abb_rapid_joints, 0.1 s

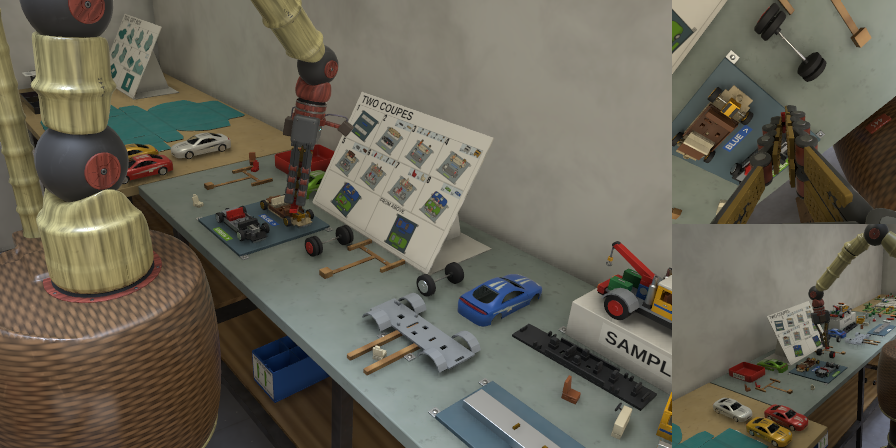R joints -12 5 39 95 4 51 -128, 472 113 112, -20 1 -98, -66 -74 13, 4. Torso joints 192. Base. Camera -147 -896 647, 52 72 -46, 81 -58 1
MoveAbsJ [-12.3,5.4,39.3,95.3,4.1,51.1,-128.4], vmax, fine, tool0;
g_MoveTo 3.5;
Set_torso [192.3];
Set_base [0.0,0.0,0.0];

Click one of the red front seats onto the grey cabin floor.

MoveAbsJ [-21.1,5.1,39.3,95.8,2.2,51.7,-135.8], vmax, fine, tool0;
g_MoveTo 0.0;
Set_base [-0.1,0.0,0.0];
